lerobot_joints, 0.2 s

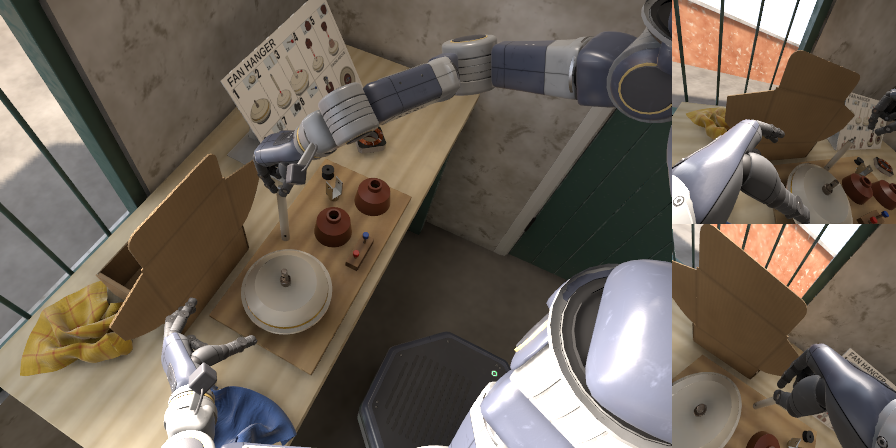R joints 16 61 -78 90 28 -81 65, 534 11 271, 0 5 -100, 100 6 0, 0, tips 15 39 124, 16 56 125, 6 44 72, -10 40 65, -22 39 58. L joints 67 23 -43 76 78 -76 -11, 496 254 213, 1 -84 -55, -100 -1 0, 96, tips 15 12 123, 23 -106 124, 6 -106 125, -10 -40 66, -22 -39 60. Torso joints 704. Base. Camera 229 390 910, 24 -48 -84, -87 -48 3
{"right_j1.pos": 16.2, "right_j2.pos": 60.6, "right_j3.pos": -77.8, "right_j4.pos": 89.8, "right_j5.pos": 27.9, "right_j6.pos": -81.3, "right_j7.pos": 64.8, "right_grip.pos": 0, "right_thumb_x.pos": 15.2, "right_thumb_y.pos": 38.8, "right_thumb_z.pos": 124.2, "right_index_x.pos": 16.2, "right_index_y.pos": 56.5, "right_index_z.pos": 125.5, "right_middle_x.pos": 6.4, "right_middle_y.pos": 43.8, "right_middle_z.pos": 72.5, "right_ring_x.pos": -9.6, "right_ring_y.pos": 39.8, "right_ring_z.pos": 64.7, "right_little_x.pos": -21.6, "right_little_y.pos": 38.9, "right_little_z.pos": 58.0, "left_j1.pos": 67.4, "left_j2.pos": 22.6, "left_j3.pos": -43.4, "left_j4.pos": 76.0, "left_j5.pos": 77.9, "left_j6.pos": -76.0, "left_j7.pos": -11.5, "left_grip.pos": 100, "left_thumb_x.pos": 15.1, "left_thumb_y.pos": 12.3, "left_thumb_z.pos": 123.0, "left_index_x.pos": 23.2, "left_index_y.pos": -105.6, "left_index_z.pos": 124.3, "left_middle_x.pos": 6.0, "left_middle_y.pos": -106.2, "left_middle_z.pos": 125.3, "left_ring_x.pos": -10.0, "left_ring_y.pos": -40.2, "left_ring_z.pos": 66.4, "left_little_x.pos": -21.8, "left_little_y.pos": -39.2, "left_little_z.pos": 60.0, "t1.pos": 703.9, "forward.pos": 0.0, "left.pos": 0.0, "turn_left.pos": 0.0}

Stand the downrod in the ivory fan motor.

{"right_j1.pos": 21.3, "right_j2.pos": 57.5, "right_j3.pos": -77.1, "right_j4.pos": 91.0, "right_j5.pos": 28.8, "right_j6.pos": -77.5, "right_j7.pos": 63.5, "right_grip.pos": 28, "right_thumb_x.pos": 15.2, "right_thumb_y.pos": 17.5, "right_thumb_z.pos": 124.8, "right_index_x.pos": 15.2, "right_index_y.pos": 76.4, "right_index_z.pos": 125.5, "right_middle_x.pos": 6.4, "right_middle_y.pos": 43.8, "right_middle_z.pos": 74.5, "right_ring_x.pos": -9.6, "right_ring_y.pos": 39.8, "right_ring_z.pos": 65.8, "right_little_x.pos": -21.5, "right_little_y.pos": 38.9, "right_little_z.pos": 58.6, "left_j1.pos": 67.4, "left_j2.pos": 22.6, "left_j3.pos": -43.4, "left_j4.pos": 76.0, "left_j5.pos": 77.9, "left_j6.pos": -76.0, "left_j7.pos": -11.4, "left_grip.pos": 100, "left_thumb_x.pos": 15.0, "left_thumb_y.pos": 12.0, "left_thumb_z.pos": 123.1, "left_index_x.pos": 22.6, "left_index_y.pos": -105.7, "left_index_z.pos": 124.2, "left_middle_x.pos": 5.5, "left_middle_y.pos": -106.2, "left_middle_z.pos": 125.3, "left_ring_x.pos": -10.3, "left_ring_y.pos": -39.9, "left_ring_z.pos": 67.1, "left_little_x.pos": -21.6, "left_little_y.pos": -39.3, "left_little_z.pos": 60.0, "t1.pos": 703.9, "forward.pos": 0.0, "left.pos": 0.0, "turn_left.pos": 0.0}
